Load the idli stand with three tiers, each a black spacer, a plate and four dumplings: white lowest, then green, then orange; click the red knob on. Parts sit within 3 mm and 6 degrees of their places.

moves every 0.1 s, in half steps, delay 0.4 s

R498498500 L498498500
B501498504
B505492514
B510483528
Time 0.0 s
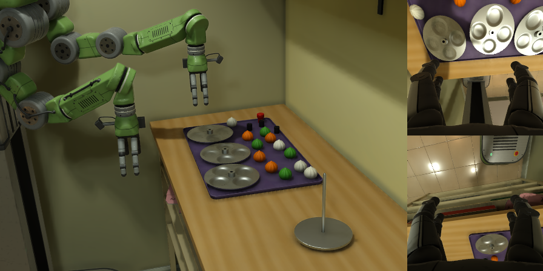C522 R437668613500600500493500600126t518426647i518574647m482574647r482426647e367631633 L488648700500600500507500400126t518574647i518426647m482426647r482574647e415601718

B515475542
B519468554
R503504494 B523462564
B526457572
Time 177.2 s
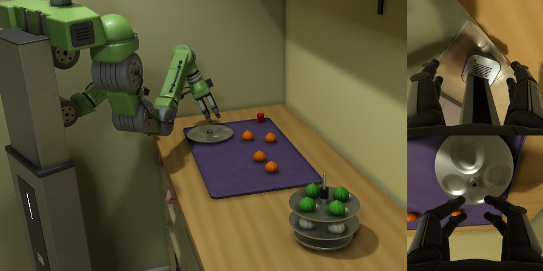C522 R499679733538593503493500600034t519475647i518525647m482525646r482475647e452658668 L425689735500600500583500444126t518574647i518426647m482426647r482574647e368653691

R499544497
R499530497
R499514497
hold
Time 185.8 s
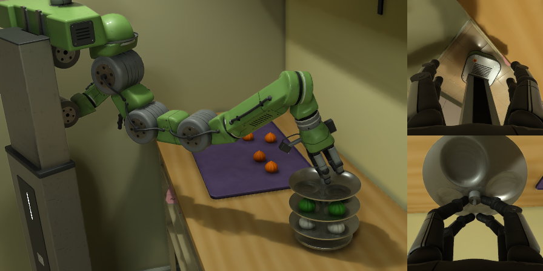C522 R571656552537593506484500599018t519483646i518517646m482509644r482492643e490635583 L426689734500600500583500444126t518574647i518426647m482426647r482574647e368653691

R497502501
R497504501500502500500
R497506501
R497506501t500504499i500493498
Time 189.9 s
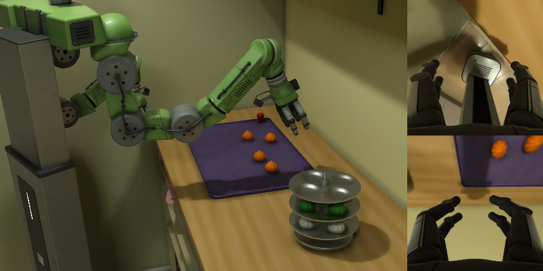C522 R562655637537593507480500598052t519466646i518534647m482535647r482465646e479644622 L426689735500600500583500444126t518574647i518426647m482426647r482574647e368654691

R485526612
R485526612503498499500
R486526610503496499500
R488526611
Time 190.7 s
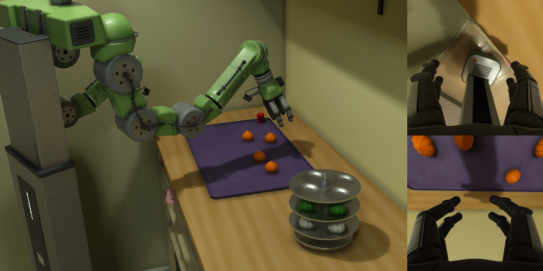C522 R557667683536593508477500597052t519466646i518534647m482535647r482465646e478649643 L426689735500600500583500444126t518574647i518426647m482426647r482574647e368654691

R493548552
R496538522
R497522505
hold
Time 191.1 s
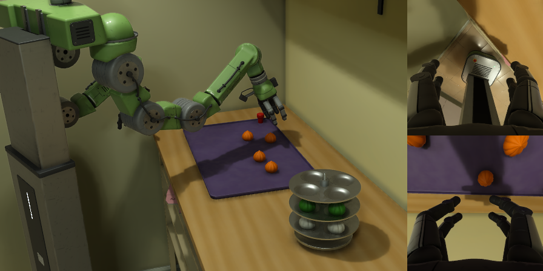C522 R555675705537593508476501597052t519466646i518534647m482535647r482465646e479649654 L426689735500600500583500444126t518574647i518426647m482426647r482574647e368654691

hold
R499498497500500500500
R499500497
R499514497
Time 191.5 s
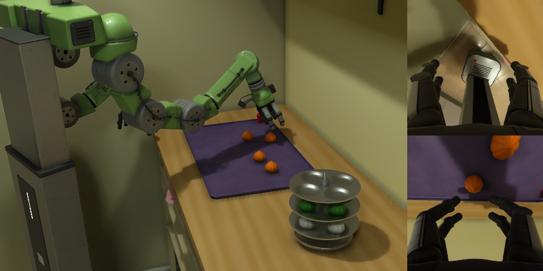C522 R554682711537593509476500597052t519466646i518534647m482535647r482465646e478651656 L426689735500600500583500444126t518574647i518426647m482426647r482574647e368654691

R499530497
R499544497
R499550497
R498544499
R498530499
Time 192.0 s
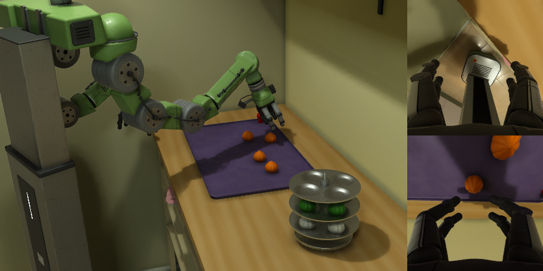C522 R554683710537593509476500597052t519466646i518534647m482535647r482465646e478651656 L426689735500600500583500444126t518574647i518426647m482426647r482574647e368654691

R498512499
hold
hold
hold
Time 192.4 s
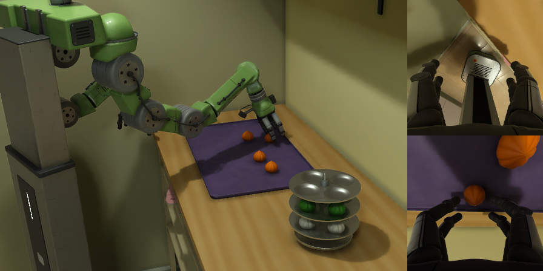C522 R554692710536593509476500597052t519466646i518534647m482535647r482465646e476655655 L426689735500600500583500444126t518574647i518426647m482426647r482574647e368654691

hold
R501498498
R502498496
hold
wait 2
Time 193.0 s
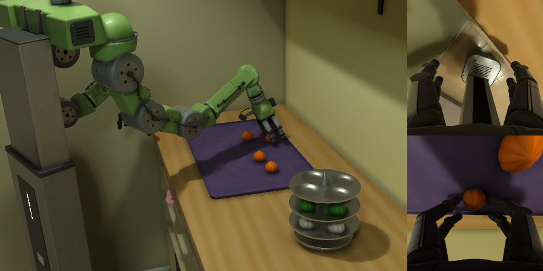C522 R554694710537593509476500597052t519466646i518534647m482535647r482465646e476656655 L426689735500600500583500444126t518574647i518426647m482426647r482574647e368654691

Rt500501500i500497499m500497499r500502500
R498500499t500504500i500494499m500494499r500505500
Ri500495500m500495500
Rt500509500i500496500m500492500r500509500
R498498499t500504500i500496500m500496500r500504500
Rt500504500i500496500m500496500r500504500
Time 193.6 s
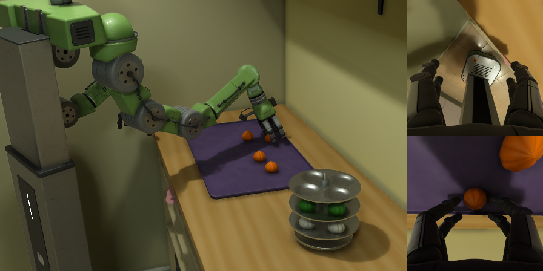C522 R555694710537593509476500597051t519466646i518533646m482533646r482466646e476656655 L426689735500600500583500444126t518574647i518426647m482426647r482574647e368654691

Rt499500500i500500501m500499500
Rt500504499i500496499m500496499r500505499
R498490499
R498474499i500495498m500496499
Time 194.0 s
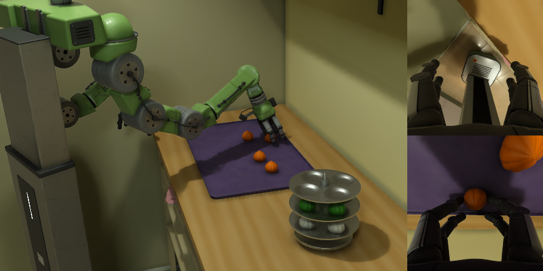C522 R555694710537593509476500597040t519473647i518529646m482527646r482473646e476656655 L426689735500600500583500444126t518574647i518426647m482426647r482574647e368654691

R500450491t500504499i500495499r500502500
R500430476
R501424456
R501432436r500501500
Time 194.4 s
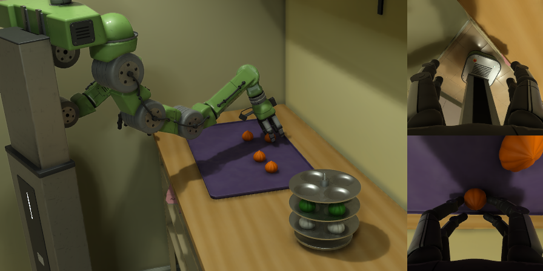C522 R555693710537593509476500597038t518474646i518528646m482523645r482477645e476656655 L426689735500600500583500444126t518574647i518426647m482426647r482574647e368654691

R502444415
R503452400
R502460391
R502466386
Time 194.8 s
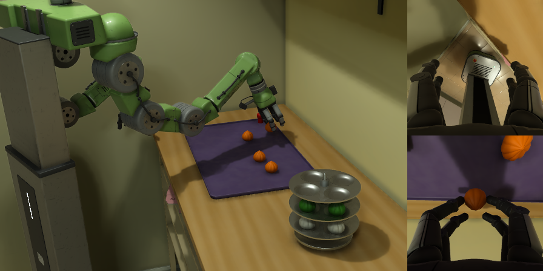C522 R555680704537592510475500597037t518474646i518528646m482522645r482478646e477653654 L426689735500600500583500444126t518574647i518426647m482426647r482574647e368654691

R501472384
R501474384
R501474384
R503474384
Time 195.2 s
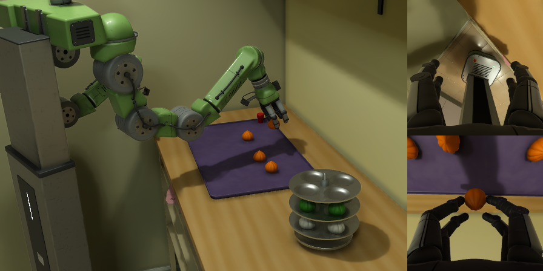C522 R556670684537592510475499597037t518474646i518527646m482522645r482479646e477653645 L426689735500600500583500444126t518574647i518426647m482426647r482574647e368654691

R503476384
R501476385
R501474385
R501474385
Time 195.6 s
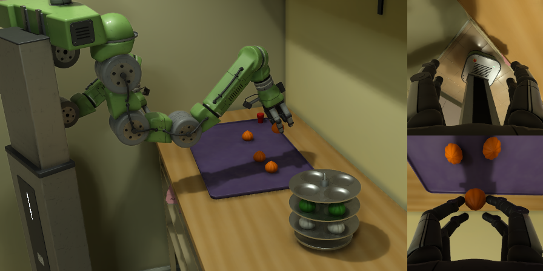C522 R556665661537592510475499597036t518475646i518527646m482522645r482479646e475653634 L426689735500600500583500444126t518574647i518426647m482426647r482574647e368654691

R502474386
R501472388
R501472388
R500474387
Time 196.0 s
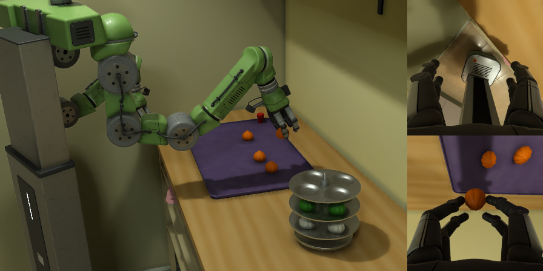C522 R557660638537592510475499597036t518475646i518527646m482522645r482479646e475651624 L426689735500600500583500444126t518574647i518426647m482426647r482574647e368654691

R500474387
R500472387
R501472388
R501472388
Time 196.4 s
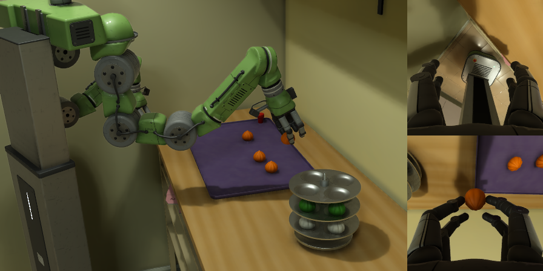C522 R558655614536593510475499597036t518475646i518527646m482522645r482479646e475646615 L426689735500600500583500444126t518574647i518426647m482426647r482574647e368654691

R500472387t500503500i499495499m500499500
R500472387
R500474387
R500476387
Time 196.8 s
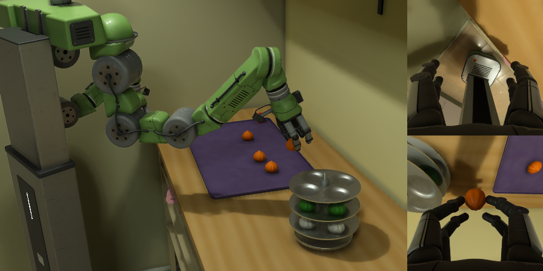C522 R558650591536593510475499597036t518475646i518527646m482522645r482479646e478640604 L426689734500600500583500444126t518574647i518426647m482426647r482574647e368654691

R498484391t500504499i499495499m500499500r500501500
R500494396
R499508418
R499520451
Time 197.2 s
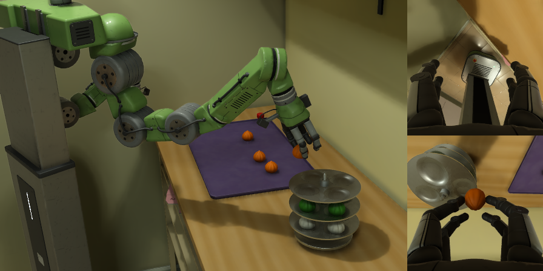C522 R559645568536593510475499597035t518475647i518526646m482521645r482479646e481633593 L426689734500600500583500444126t518574647i518426647m482426647r482574647e368654691

R498522481
hold
hold
hold
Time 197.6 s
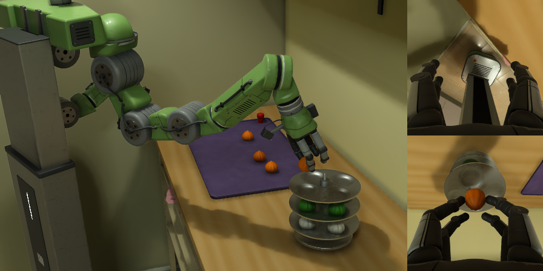C522 R559645548536593510475499597035t518475647i518526646m482520645r482480645e484628581 L426689734500600500583500444126t518574647i518426647m482426647r482574647e368654691

hold
hold
hold
R495498502
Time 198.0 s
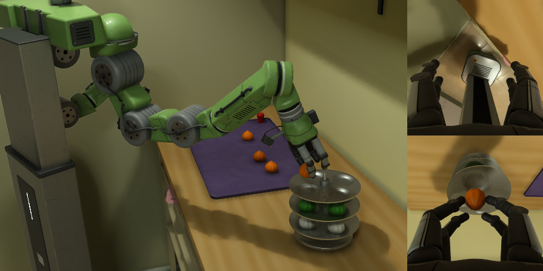C522 R559647547536593509476500597035t518475646i518526646m482520645r482480645e484630580 L426689735500600500583500444126t518574647i518426647m482426647r482574647e368654691

hold
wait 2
R497512501
R497526501
R496540503
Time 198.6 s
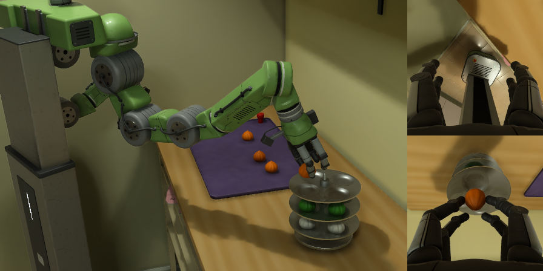C522 R559647547537593509476500597035t518475646i518526646m482520645r482480645e484630580 L426689734500600500583500444126t518574647i518426647m482426647r482574647e368654691

R497540501
R496534503
R496522500i499496499
R496510500t500501500i500499500
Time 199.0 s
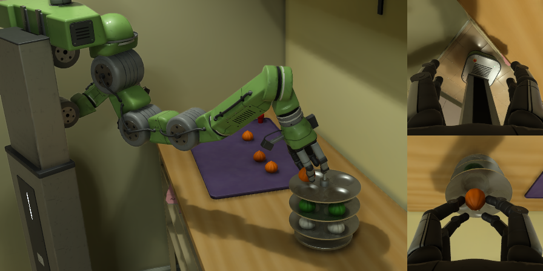C522 R559651547536593509476500597035t518475646i518526646m482520645r482480645e483632581 L426689734500600500583500444126t518574647i518426647m482426647r482574647e368654691

Rt500499500i500501500m500501500r500499500
R497498501t500498500m500502500r500498500
Rt500498500i500502500m500503500r500497500
Rt500496500i500504500m500506500r500494500
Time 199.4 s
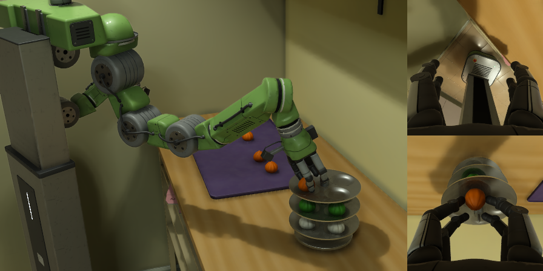C522 R559658547537593509476500597035t518475646i518526646m482520645r482480645e482637581 L426689734500600500583500444126t518574647i518426647m482426647r482574647e368654691

Rt500495500i500506500m500509501r500491501
Ri500503500m500508501r500492501
Rt500497500m500506501r500494501
hold
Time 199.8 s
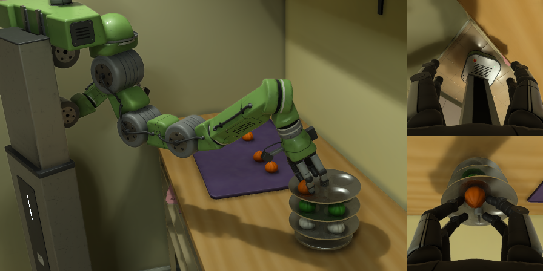C522 R559658547537593509476500597038t518473647i518528646m482522645r482478645e482638581 L426689734500600500583500444126t518574647i518426647m482426647r482574647e368654691

hold
hold
R497480501
R496462505
